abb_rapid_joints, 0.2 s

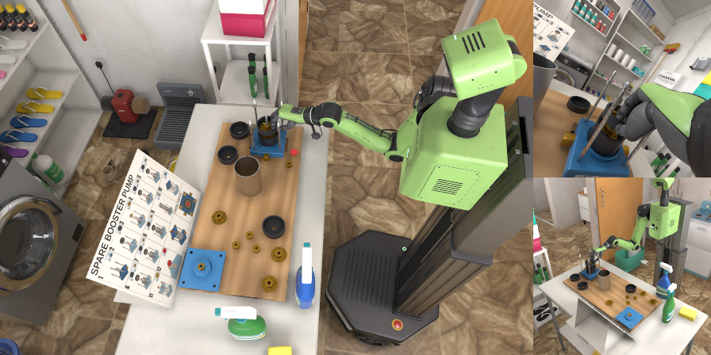R joints 3 13 123 -59 18, 554 -219 135, 50 -1 -87, 85 -15 50, 1, tips 15 39 123, 23 55 125, 7 55 125, -10 43 56. Torso joints 731. Base. Camera 283 620 1169, 20 -50 -84, -96 -27 -7
MoveAbsJ [2.9,12.7,122.6,-59.3,18.1], vmax, fine, tool0;
g_MoveTo 1.0;
Set_thumb [14.6,39.3,123.2];
Set_index [23.0,55.3,124.7];
Set_middle [6.6,55.3,124.8];
Set_ring [-10.0,43.3,56.1];
Set_torso [730.6];
Set_base [0.0,0.0,0.0];

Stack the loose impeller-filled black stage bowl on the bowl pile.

MoveAbsJ [1.4,12.6,120.8,-55.9,18.1], vmax, fine, tool0;
g_MoveTo 0.0;
Set_thumb [15.1,48.1,120.3];
Set_index [22.2,50.7,123.0];
Set_middle [5.8,50.5,122.4];
Set_ring [-10.0,43.4,56.1];
